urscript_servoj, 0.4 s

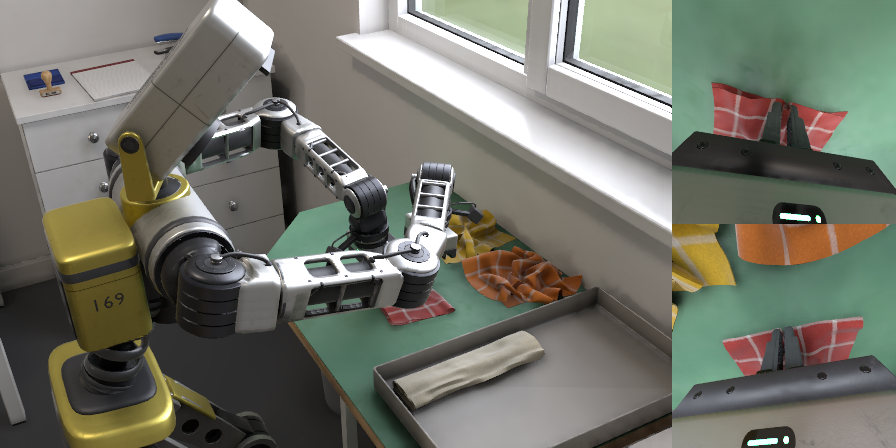R joints 77 5 -78 59 -102 96 54, 511 -8 14, -9 0 -100, -1 -100 0, 5. L joints 90 15 -100 99 83 -80 85, 410 -3 15, 9 0 -100, 1 100 0, 10. Torso joints 301. Base. Camera -151 -1078 875, 35 79 -50, 90 -44 -5
servoj([1.3506, 0.0795, -1.3616, 1.0356, -1.7838, 1.6726, 0.9383]) # right
rq_move(244) # right
servoj([1.5697, 0.2560, -1.7379, 1.7238, 1.4542, -1.3939, 1.4773]) # left
rq_move(233) # left
set_torso([0.301])
set_base([0.000, 0.000, 0.0000])

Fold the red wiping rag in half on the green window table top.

servoj([1.3780, 0.0821, -1.3493, 1.0472, -1.7681, 1.7011, 0.9486]) # right
rq_move(241) # right
servoj([1.5956, 0.2638, -1.7115, 1.7364, 1.4840, -1.4235, 1.4755]) # left
rq_move(244) # left
set_base([0.000, 0.000, -0.0003])
